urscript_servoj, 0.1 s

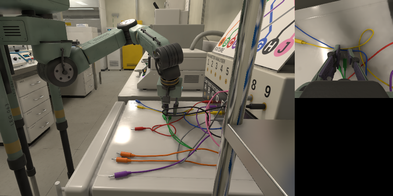R joints -55 113 93 121 -94 -97 -146, 649 56 26, 6 42 -91, 99 -15 0, 21. Torso joints 617. Base. Camera 638 -609 309, -12 94 -33, 99 13 0
servoj([-0.9646, 1.9681, 1.6193, 2.1138, -1.6474, -1.6884, -2.5403])
rq_move(210)
set_torso([0.617])
set_base([0.000, 0.000, 0.0000])

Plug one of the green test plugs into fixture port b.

servoj([-0.9649, 1.9557, 1.6101, 2.1018, -1.6556, -1.6804, -2.5316])
rq_move(221)
set_base([0.000, 0.000, 0.0001])
